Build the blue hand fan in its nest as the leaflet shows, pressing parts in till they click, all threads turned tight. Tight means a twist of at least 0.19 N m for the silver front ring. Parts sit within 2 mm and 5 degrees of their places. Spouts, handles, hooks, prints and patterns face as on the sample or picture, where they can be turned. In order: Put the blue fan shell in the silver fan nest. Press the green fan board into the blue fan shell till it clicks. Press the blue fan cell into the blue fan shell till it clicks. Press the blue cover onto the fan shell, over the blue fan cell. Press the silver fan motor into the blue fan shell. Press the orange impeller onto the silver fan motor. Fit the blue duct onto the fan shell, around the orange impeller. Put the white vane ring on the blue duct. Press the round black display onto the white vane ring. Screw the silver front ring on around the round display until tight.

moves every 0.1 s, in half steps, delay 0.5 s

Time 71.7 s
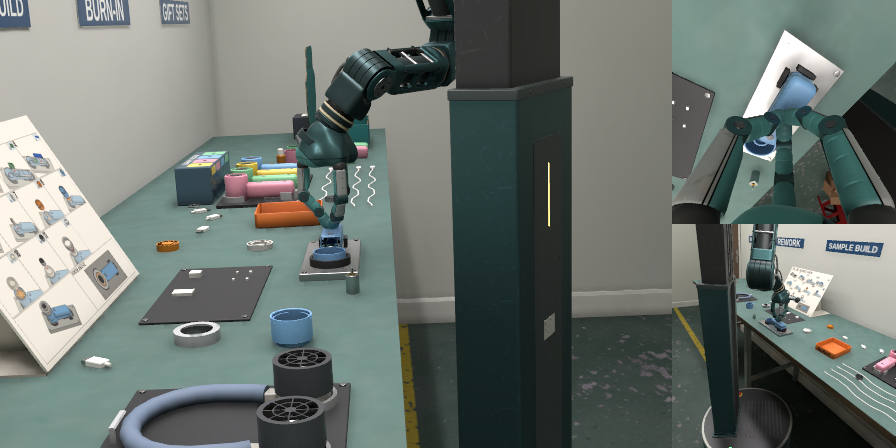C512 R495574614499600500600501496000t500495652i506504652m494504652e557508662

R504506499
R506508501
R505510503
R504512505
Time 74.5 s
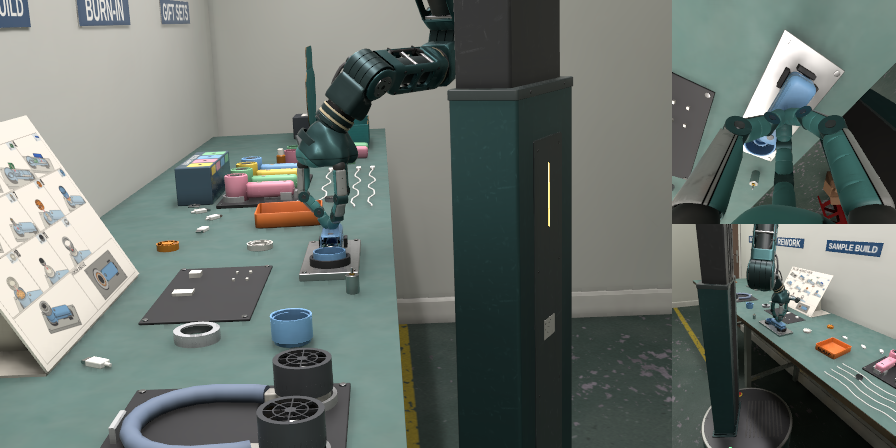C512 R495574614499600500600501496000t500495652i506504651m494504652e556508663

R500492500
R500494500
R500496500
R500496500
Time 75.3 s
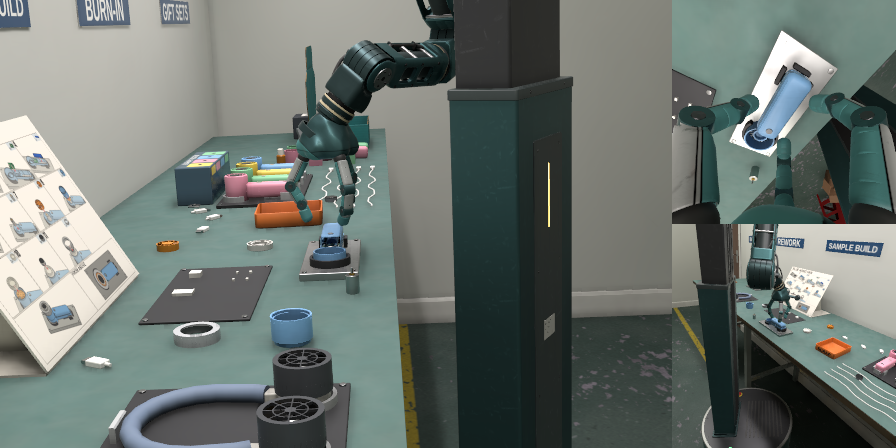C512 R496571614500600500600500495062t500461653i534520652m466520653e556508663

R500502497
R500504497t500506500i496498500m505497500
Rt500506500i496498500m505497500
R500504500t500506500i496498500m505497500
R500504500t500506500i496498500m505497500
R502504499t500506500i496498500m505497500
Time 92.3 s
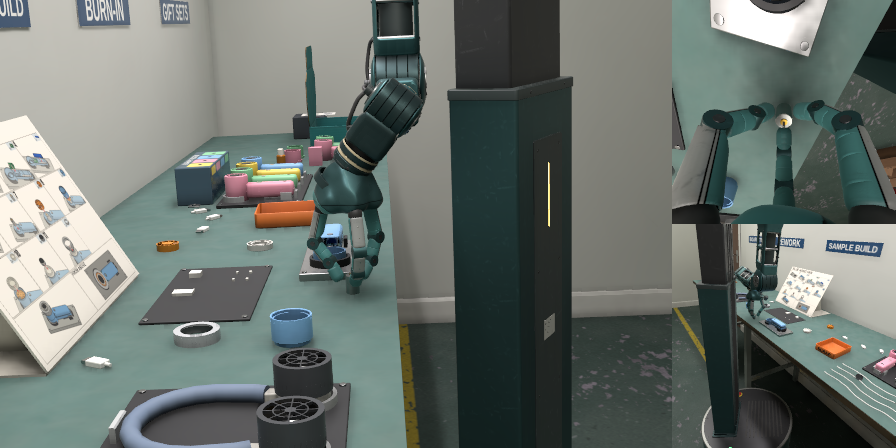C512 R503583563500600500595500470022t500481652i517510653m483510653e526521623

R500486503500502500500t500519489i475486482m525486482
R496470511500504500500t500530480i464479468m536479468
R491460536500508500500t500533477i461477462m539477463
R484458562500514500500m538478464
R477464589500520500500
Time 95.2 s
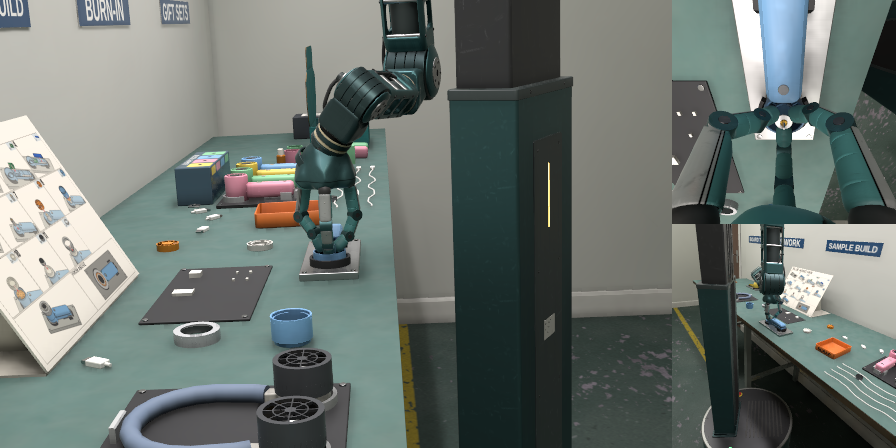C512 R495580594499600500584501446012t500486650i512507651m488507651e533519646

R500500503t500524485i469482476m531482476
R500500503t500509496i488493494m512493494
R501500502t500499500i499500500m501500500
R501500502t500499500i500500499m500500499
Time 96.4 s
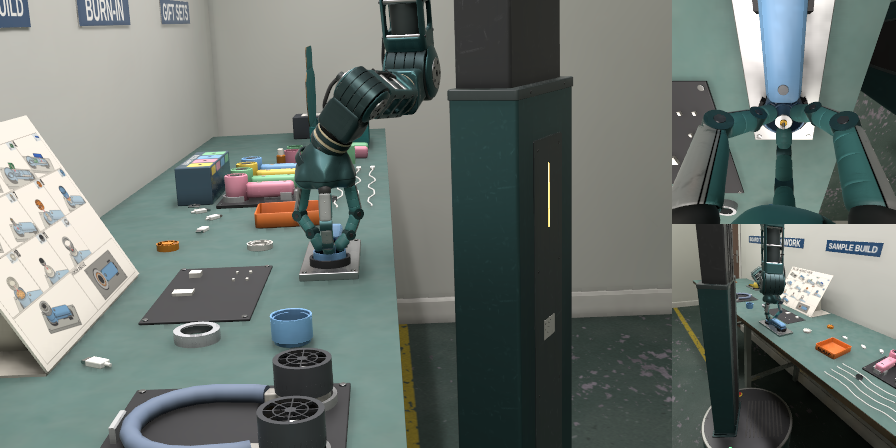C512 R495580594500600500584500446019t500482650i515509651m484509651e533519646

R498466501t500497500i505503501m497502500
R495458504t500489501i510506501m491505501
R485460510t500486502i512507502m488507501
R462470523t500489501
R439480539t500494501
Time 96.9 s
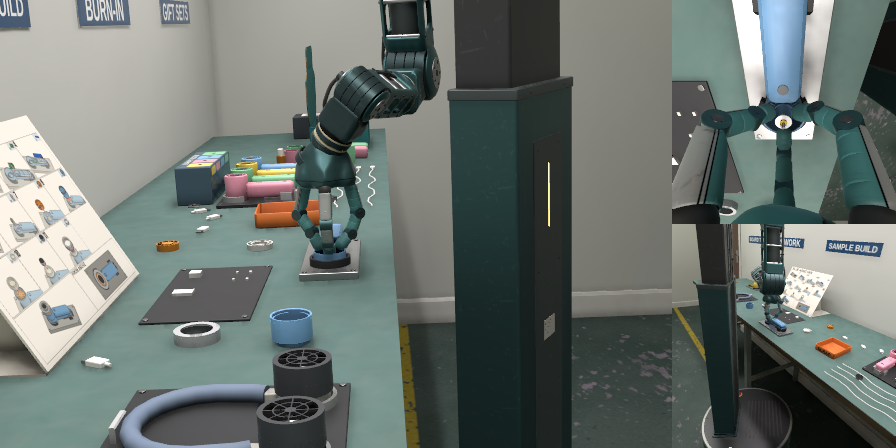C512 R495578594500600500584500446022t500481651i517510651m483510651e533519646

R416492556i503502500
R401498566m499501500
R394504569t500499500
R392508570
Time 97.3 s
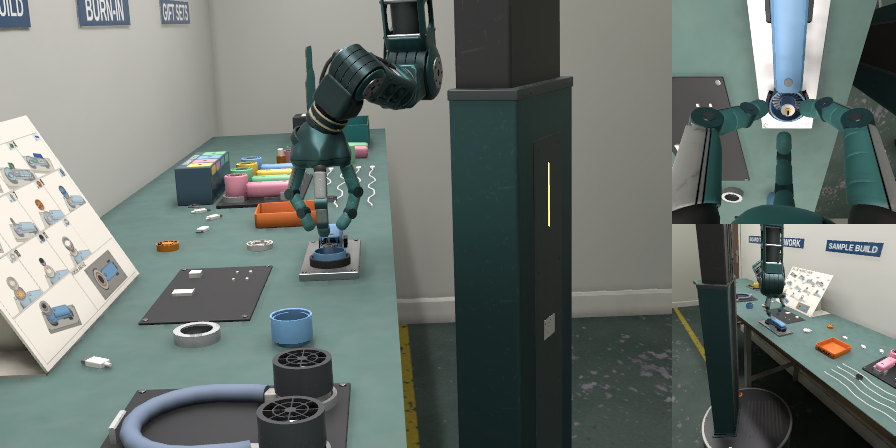C512 R491570597500600500584500446047t500468652i527516652m473516652e535519646

R392512570
R392514570
R392516570
R392518570
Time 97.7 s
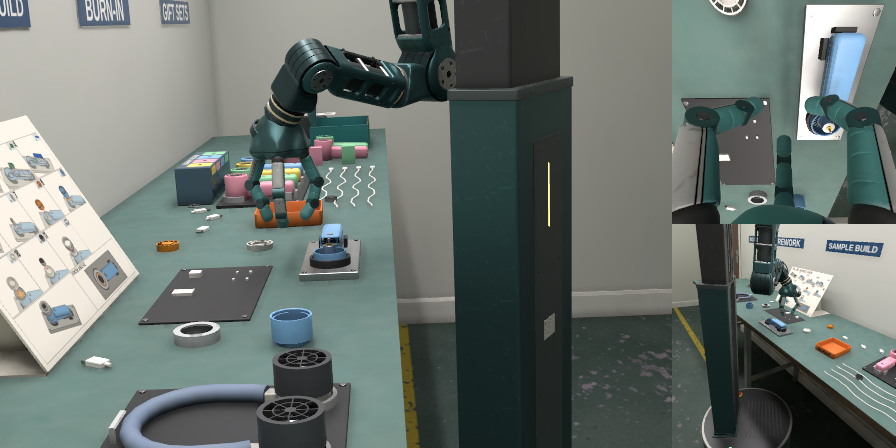C512 R472569609501600500584499446052t500466653i530517652m470517652e540520638

R394520569
R397522567
R407524560
R420522550
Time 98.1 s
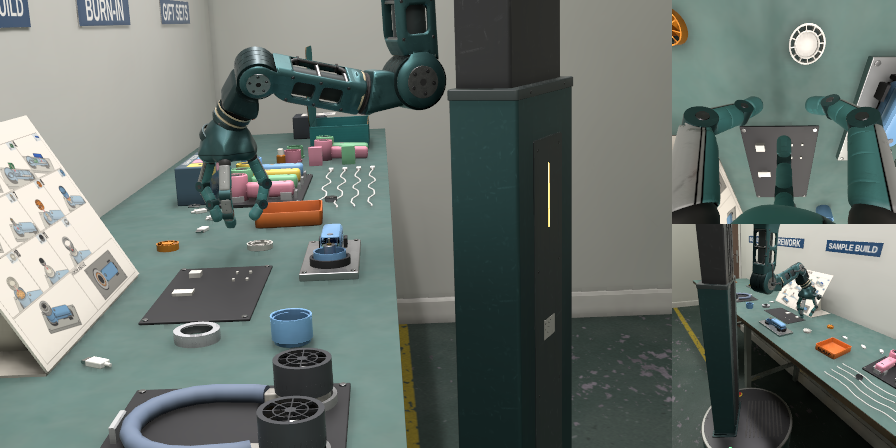C512 R450572624501600500584499446053t500465652i530518652m470517652e528521629

R442520537
R464516522
R484510508
R494504502
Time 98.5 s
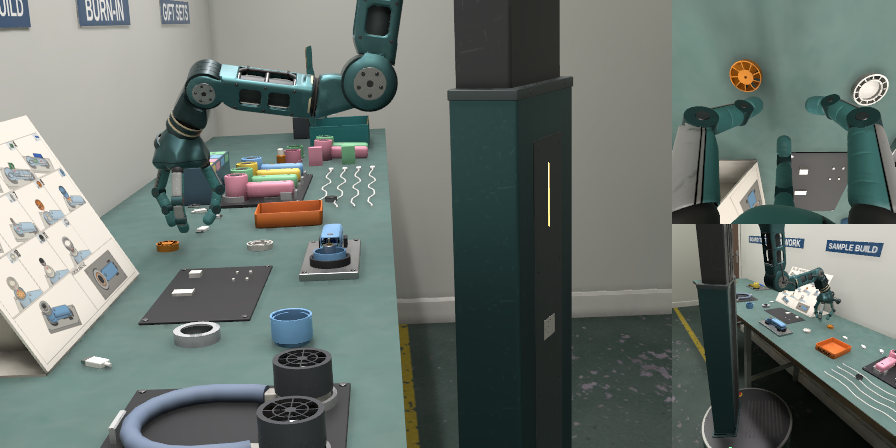C512 R429576638501600500584499446053t500465652i530518652m470517652e509519628

hold
hold
R507514502
R512526505
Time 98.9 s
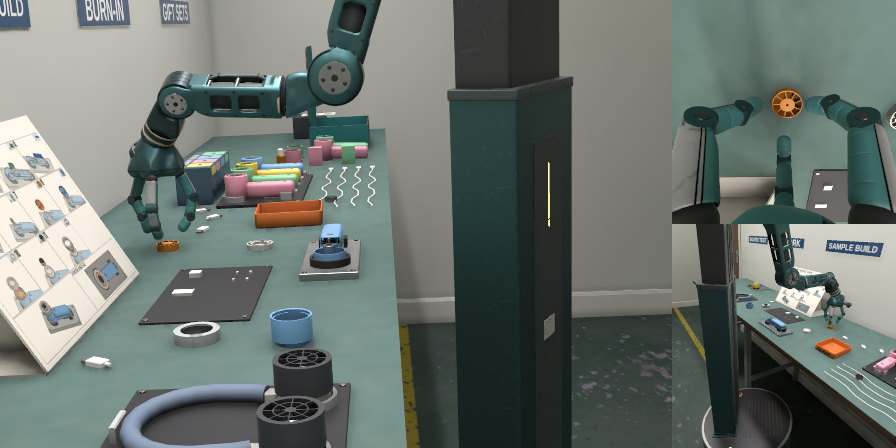C512 R420580644500600500584500446053t500465652i530518652m470517652e500517630

R512532505
R505528503
R502518499498500501500
hold
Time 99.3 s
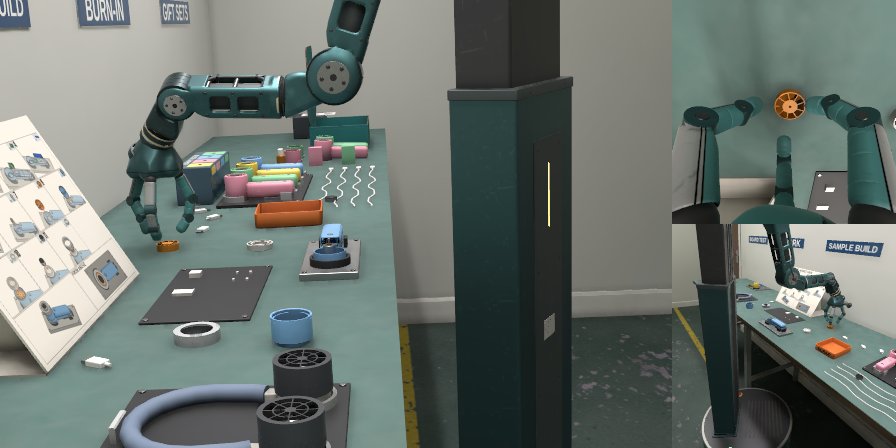C512 R420581644500600500584500446053t500465652i530518652m470517652e501517630

hold
Rt500503500i498499500m502499500
R501500502t500508500i493496500m507496500
Rt500512500i490494500m510494500
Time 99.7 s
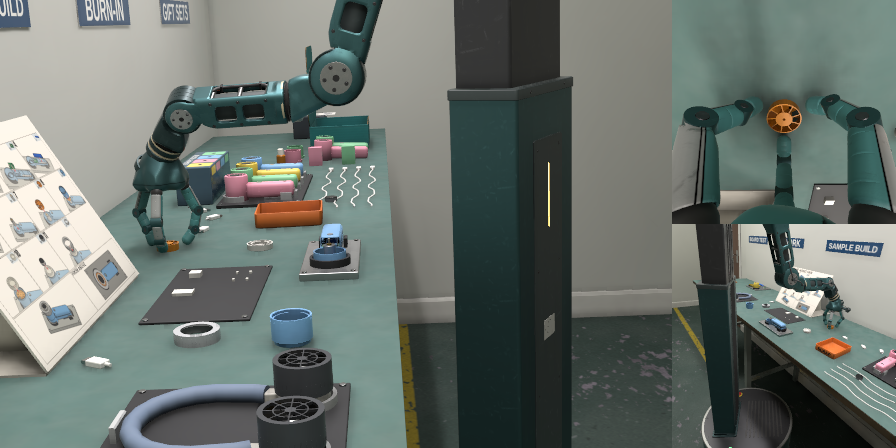C512 R421586644500600500584500446053t500465652i530518652m470517652e501518630

Rt500510500i490494500m510494500
Rt500504498i495497498m505497498
Rt500509496i488493494m511493494
Rt500515493i481489490m518489490
Ri481489490m519489490
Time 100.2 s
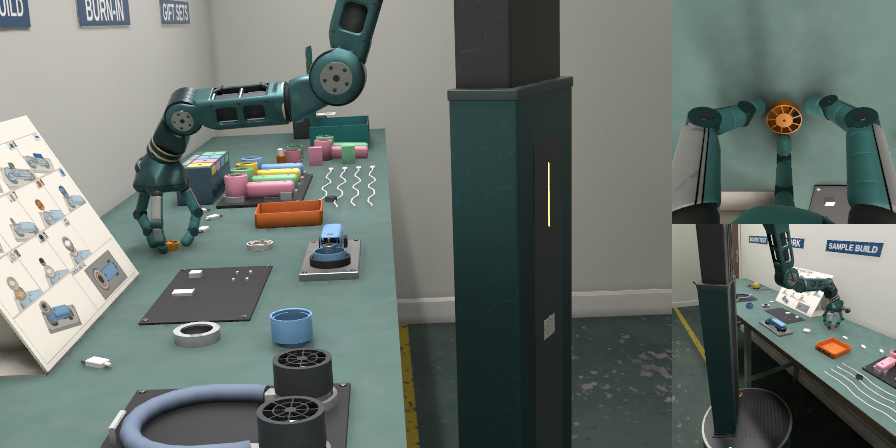C512 R422586644500600500584500446041t500472653i525515652m475514652e502518630

hold
hold
R503486497t500523488i471483482m529483482
R511472491t500532480i462478470m538478470
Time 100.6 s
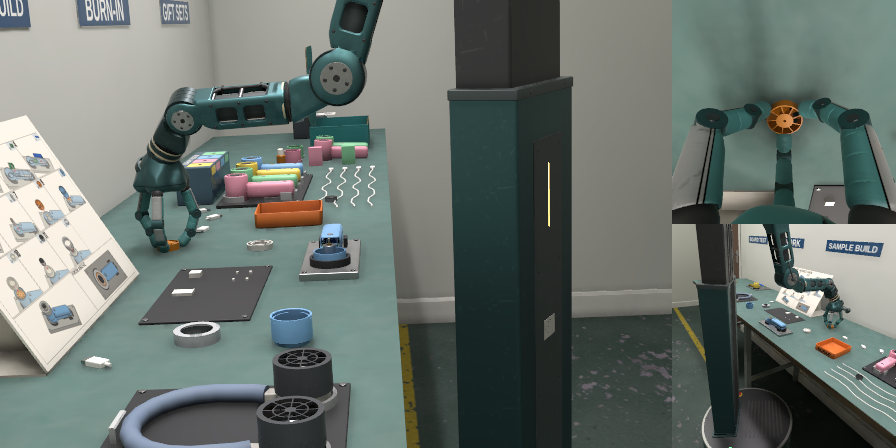C512 R422586644500600500584500446034t500475652i522513652m478513652e502518630

R532464476t500533480i461477469m539477469
R556464462
R581466444
R594470435
R601474430
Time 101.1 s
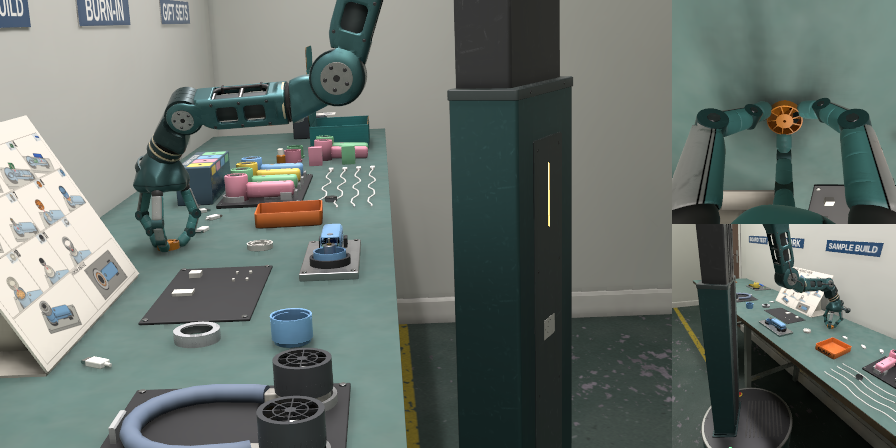C512 R422585644499600500584500446032t500476651i522512651m479512651e503518630

R602478429
R604482428
R604484428
R604486428
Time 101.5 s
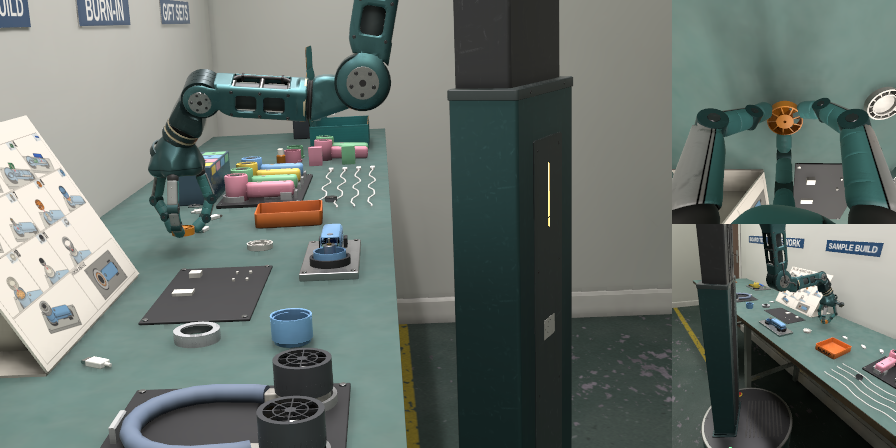C512 R435577635499600500584501446031t500477651i521512651m479512651e519521628

R604488428
R604490428
R601494428
R592498435
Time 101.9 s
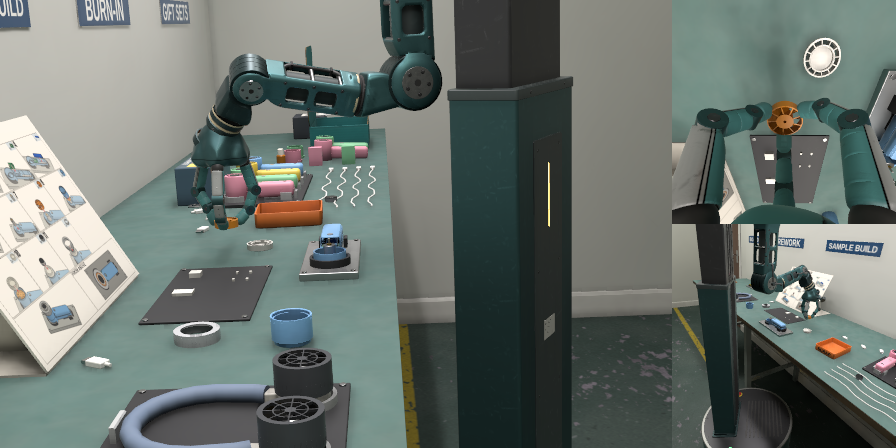C512 R457573620499600500584501446031t500477651i521512651m479512651e536521632

R578500444
R558504457
R537508472
R519508485
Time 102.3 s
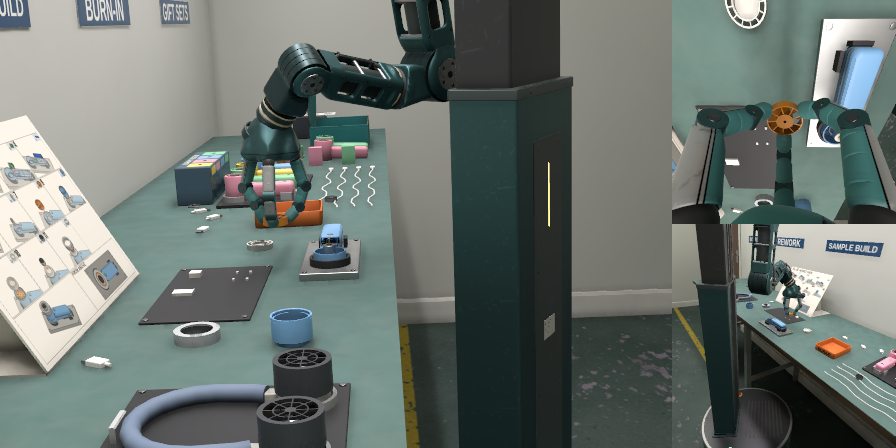C512 R476570607499600500584501446031t500477651i521512651m479512651e541519641

hold
R502502499500500497500
hold
hold
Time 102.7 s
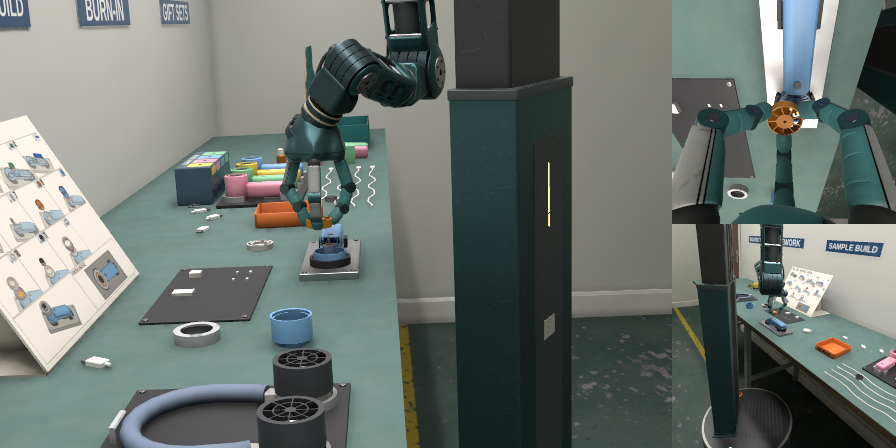C512 R493570595499600500584501446031t500477651i521512651m479512651e534519647

R500508500
R498516501
R498518501
R500514500
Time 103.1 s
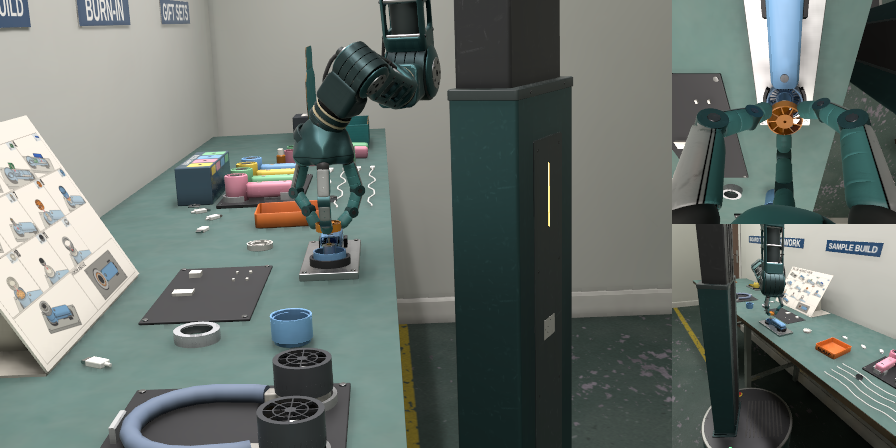C512 R494571594500600500584500446031t500477651i521512651m479512651e533519646

R500514500
R500514500
R500518500
R500520500
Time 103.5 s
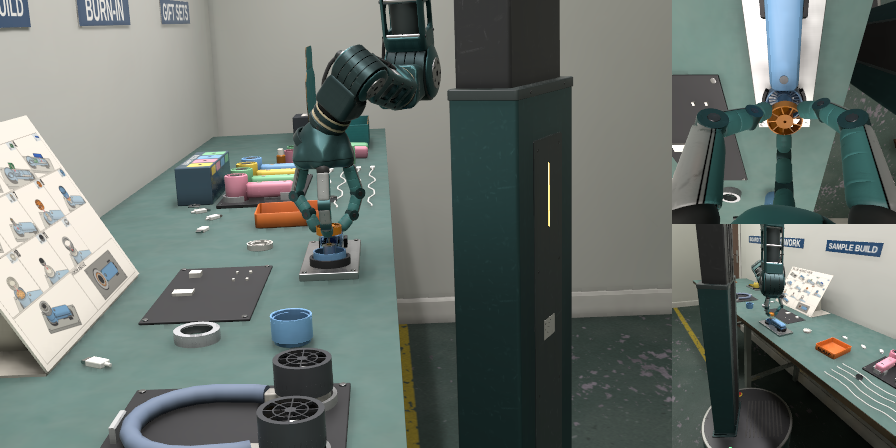C512 R494573594500600500584500446031t500477651i521512651m479512651e533519646

R500524500
R500530500
R501530502
hold
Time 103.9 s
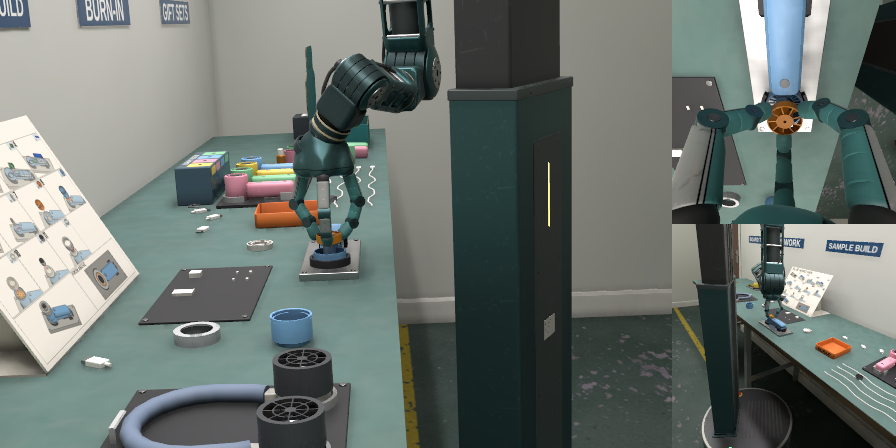C512 R494576594500600500584500446031t500477651i521512651m479512651e533519646

hold
R500510503
R500496503t500525487i469482481m531482480
R498496501t500509496i488493495m512493495
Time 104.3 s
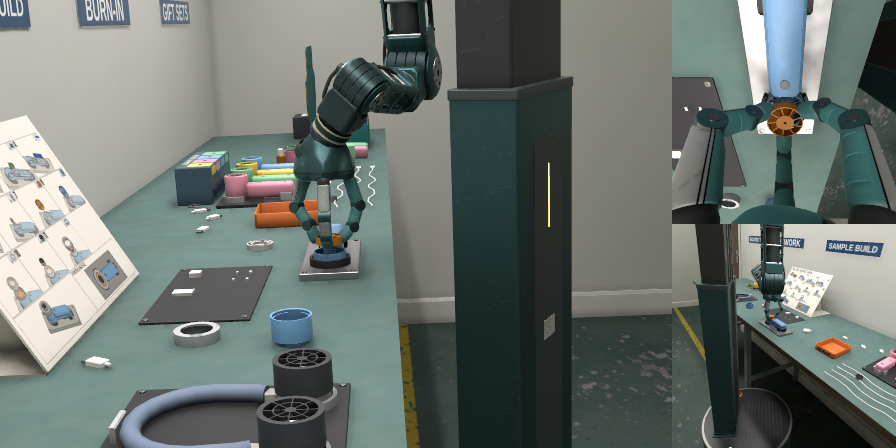C512 R494577594499600499584500446031t500477651i521512650m479512650e533519646

Rt500499500i499500500m501500500
Rt500499500i500500499m500500499
Rt500499499i501500499m500500499
Rt500499499i501501499m499500499
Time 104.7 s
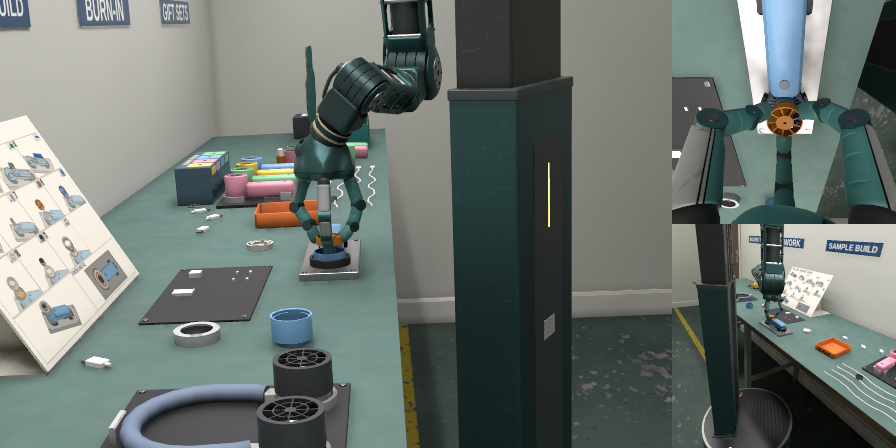C512 R494576594500600500584500446031t500477651i521512650m479512651e533519646

Rt500497500i502501500m498501500
Rt500497500i502501500
hold
Rt500498500m498501500
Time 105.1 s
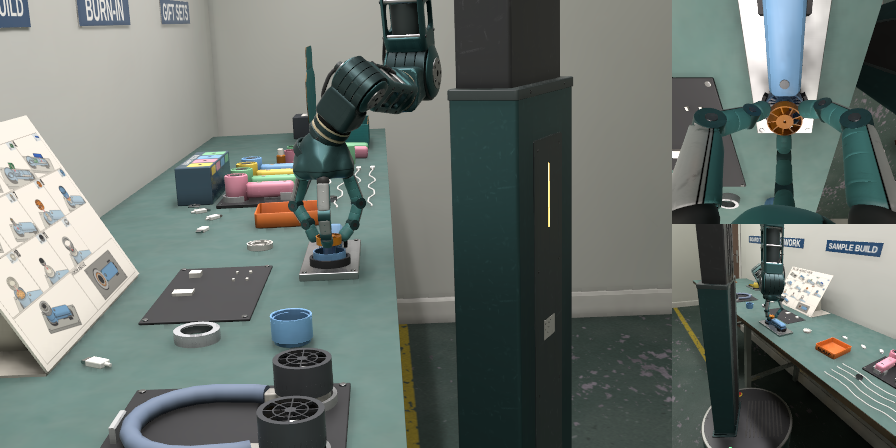C512 R494576594500600500584500446036t500474651i523513651m477513651e533519646

R500496500t500495501i504502501m496502501
R500484500t500490501i509505501m491505501
R500470497t500490501
R498466481500496500500t500493501i506504501m494504501
R495470460500492500500
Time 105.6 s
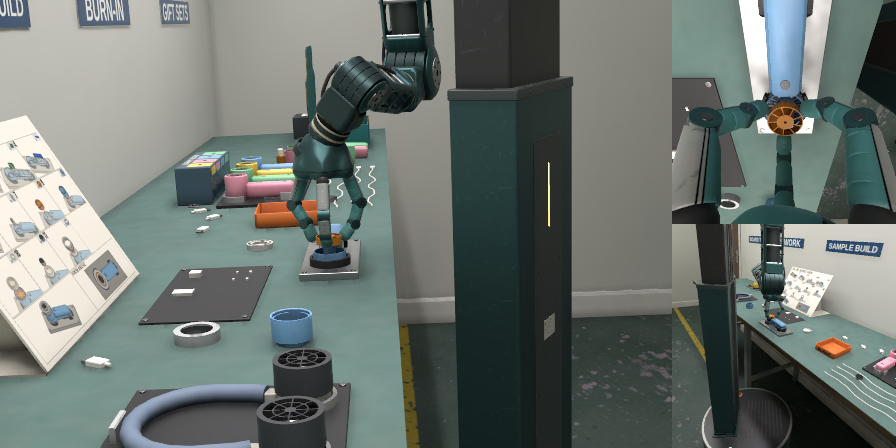C512 R494576594500600500584500446041t500471651i525515651m475514651e533519646

R490480431500486500500
R485488403500482500500
R483494385500480500500
R482500377500478500500
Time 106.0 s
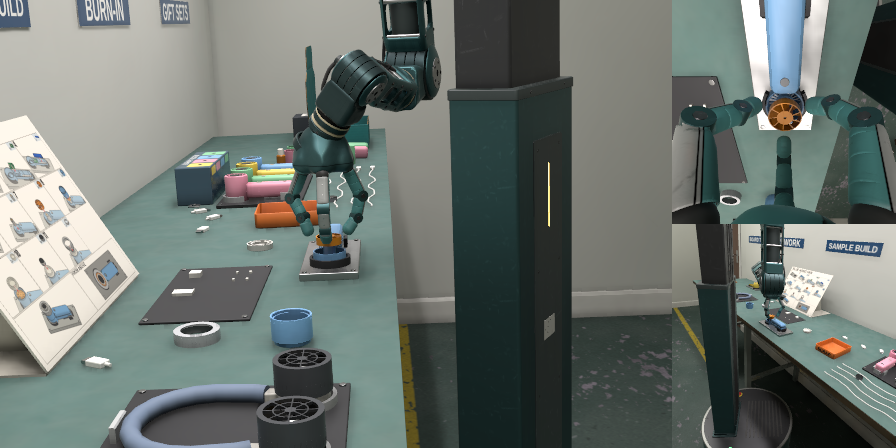C512 R494572594500600500584500446059t500462652i533519652m468519652e533519645

R481504376500476500500
R482506377499476498500
R482508377497476500500
R482510377497478500500
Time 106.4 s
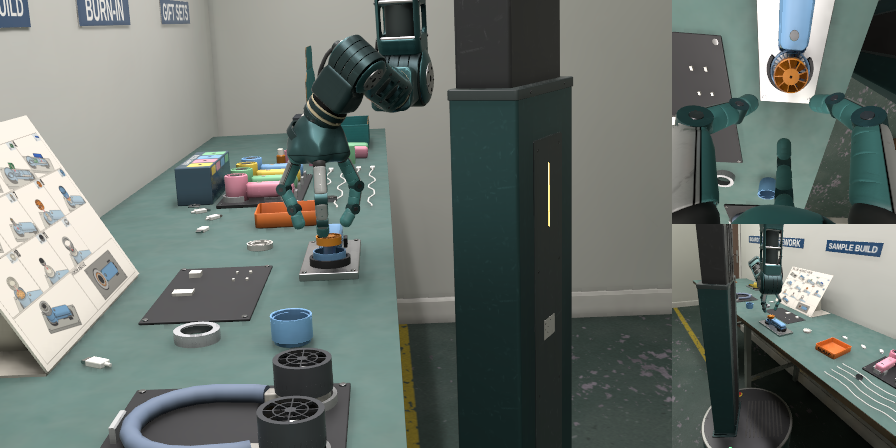C512 R492568578500600500589500455063t500460652i534520652m466520652e527521629

R482512377498478501500
R482514380498478501500
R484518392498480501500
R486518408497482500500
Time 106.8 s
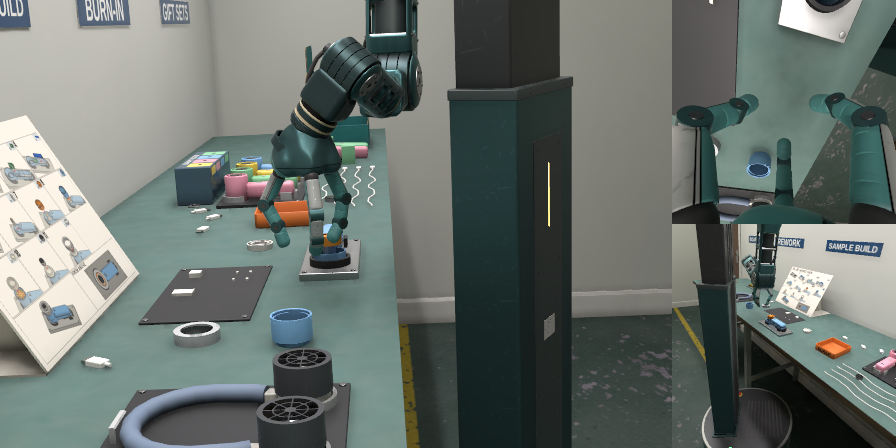C512 R488569552500600501596500471063t500460652i534520652m466520652e521518607

R492516437497488500500
R494514461498492501500
R496510483
hold
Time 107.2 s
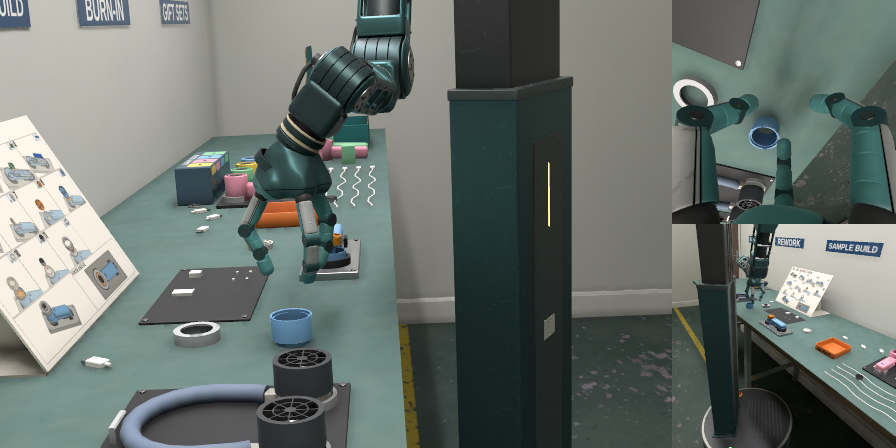C512 R484572526500600501599500487063t500460652i534520652m466520652e516509586

R501502502499500498500
hold
hold
R503518503
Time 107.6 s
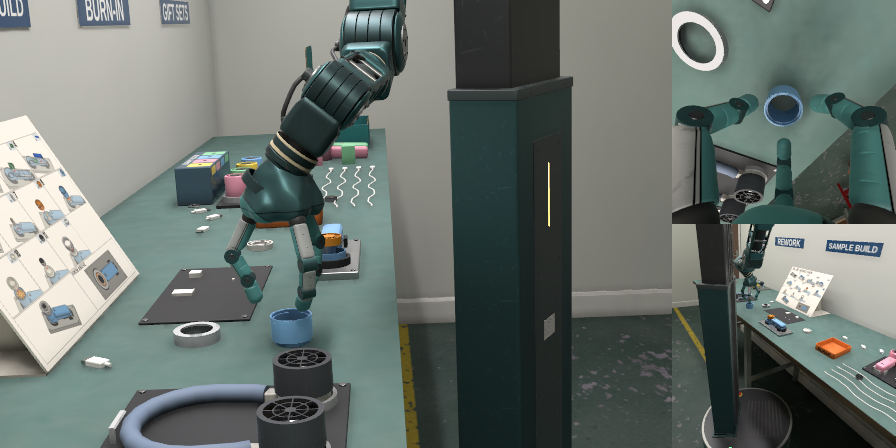C512 R483575514500600500600500495063t500460652i534520652m466520652e515502576

R504536505t500503500i498499500m502499500
R504540505t500508500i493496500m507496500
R501532502t500512500i490494500m510494500
R500518500t500511500i490494500m510494500
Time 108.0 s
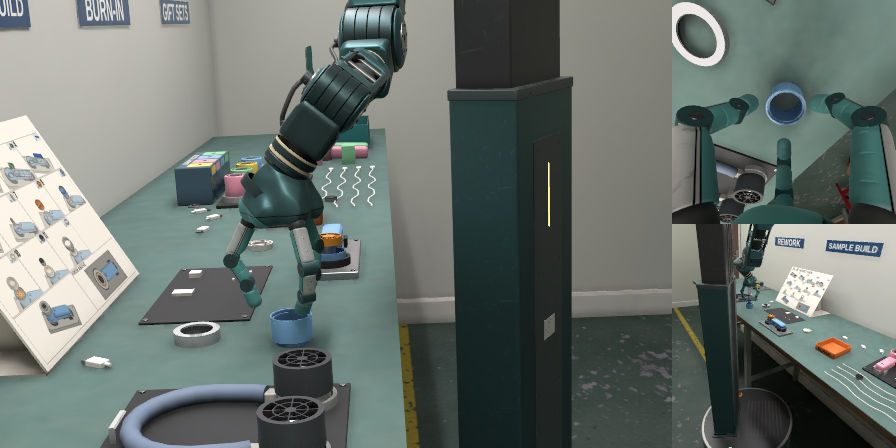C512 R483575514500600500600500496063t500460652i534520652m466520652e514503576

Rt500504499i495497499m505497498
R500502500t500508496i489493495m512493494
R500504500t500515494i481489491m520489491
Rt500515494i481489491m520488491
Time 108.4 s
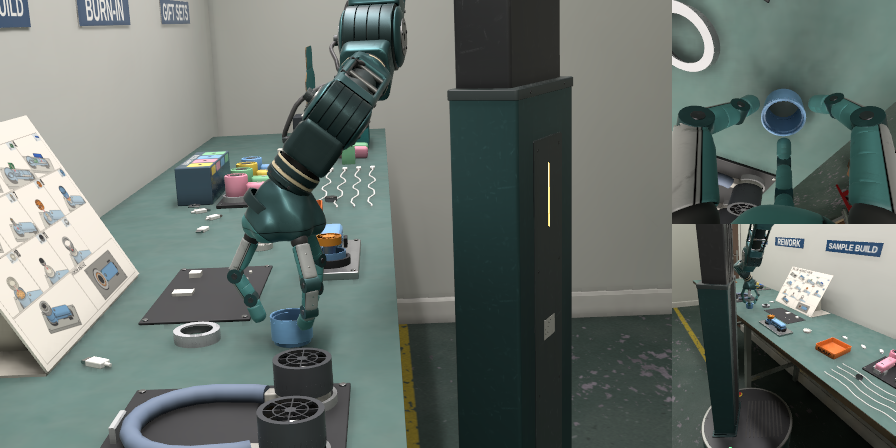C512 R483582515501600500600499496054t500465652i531518652m469518653e514501574

Ri482490492
R500498503t500519492i478487489m524486488
R499486506t500529486i465480478m536479477
R500472516500502500500t500534482i461477472m541476471
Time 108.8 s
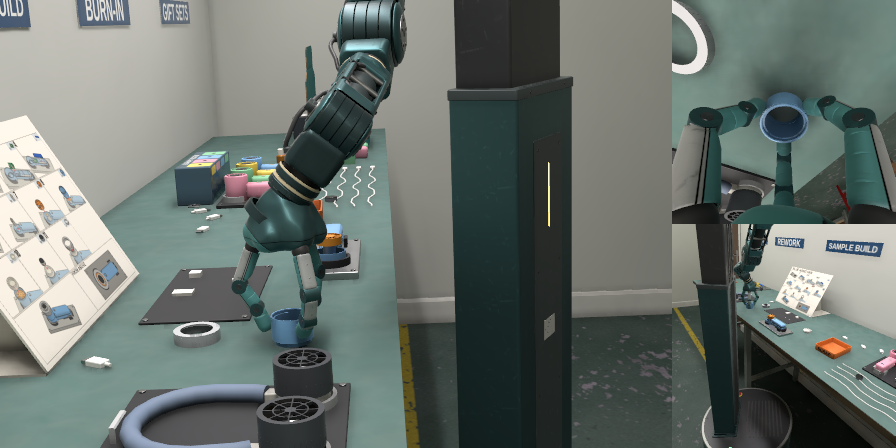C512 R483583515500600500600500496046t500469652i527515652m473516652e514500573

R501464543500508497500
R503462573501512494500t500534482m541476471
R508464602502514493500
R512466619501516494500m541476470
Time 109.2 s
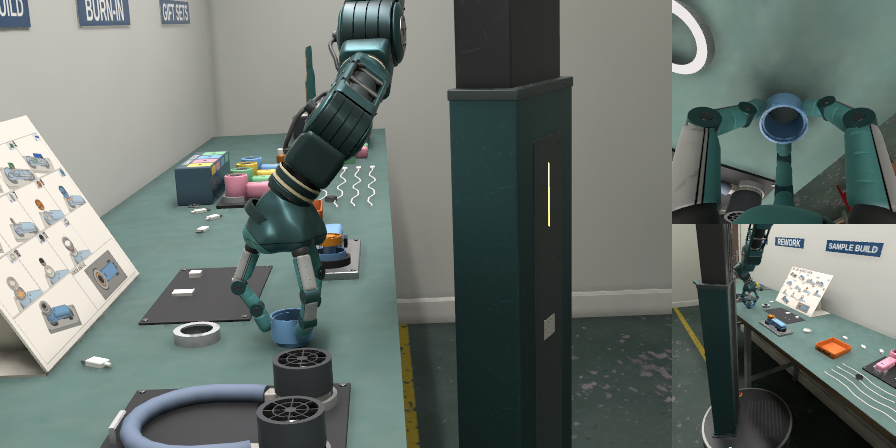C512 R483583515500600500600500496044t500470652i526515651m473515652e514502575

R516472629500518497500
R520476631503518500500
R523478632504518502500
R523480632503518503500
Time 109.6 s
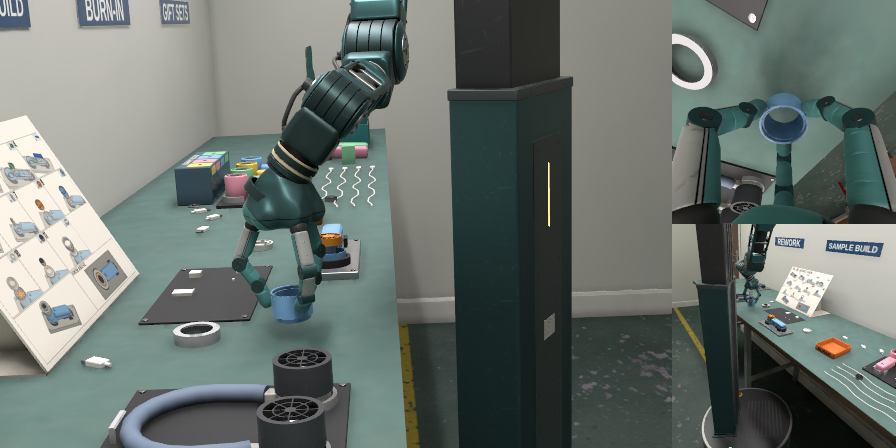C512 R484575525503600500599497490043t500470651i525515651m474515651e516512590

R522484634503518503500
R523488632501518502500
R522490622501516502500
R519494606503514503500
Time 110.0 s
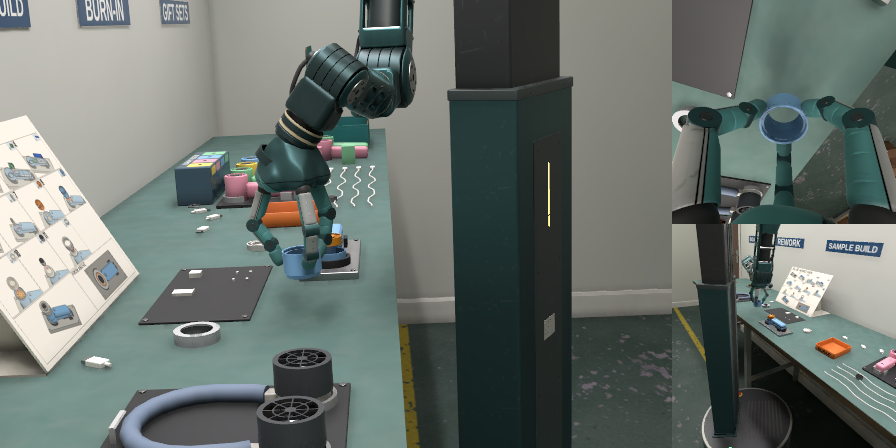C512 R487569552504600499597496477043t500470651i525515651m474515651e522520614

R514502577503512503500
R508506551501508502500
R503506523
R501502507
